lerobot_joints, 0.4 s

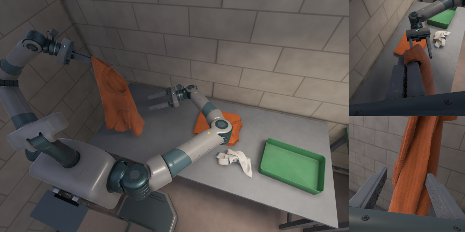R joints 79 40 -91 85 -11 72 -97, 554 -48 488, -47 88 -11, 88 47 0, 74. L joints 119 59 -73 116 120 -66 7, 513 152 787, 38 -70 -60, -88 -47 0, 3. Torso joints 924. Base. Camera -42 -505 1342, 52 27 -81, 33 -94 -10
{"right_j1.pos": 79.4, "right_j2.pos": 40.0, "right_j3.pos": -91.1, "right_j4.pos": 84.9, "right_j5.pos": -11.3, "right_j6.pos": 71.8, "right_j7.pos": -97.3, "right_grip.pos": 58, "left_j1.pos": 119.1, "left_j2.pos": 59.1, "left_j3.pos": -73.1, "left_j4.pos": 116.2, "left_j5.pos": 119.5, "left_j6.pos": -65.7, "left_j7.pos": 6.5, "left_grip.pos": 2, "t1.pos": 923.9, "forward.pos": 0.0, "left.pos": 0.0, "turn_left.pos": 0.0}

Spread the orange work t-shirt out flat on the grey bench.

{"right_j1.pos": 78.3, "right_j2.pos": 45.7, "right_j3.pos": -90.5, "right_j4.pos": 93.4, "right_j5.pos": -11.3, "right_j6.pos": 61.2, "right_j7.pos": -96.4, "right_grip.pos": 58, "left_j1.pos": 125.6, "left_j2.pos": 57.7, "left_j3.pos": -77.5, "left_j4.pos": 122.0, "left_j5.pos": 106.0, "left_j6.pos": -66.3, "left_j7.pos": 30.0, "left_grip.pos": 0, "t1.pos": 923.7, "forward.pos": -0.1, "left.pos": -0.1, "turn_left.pos": 0.0}
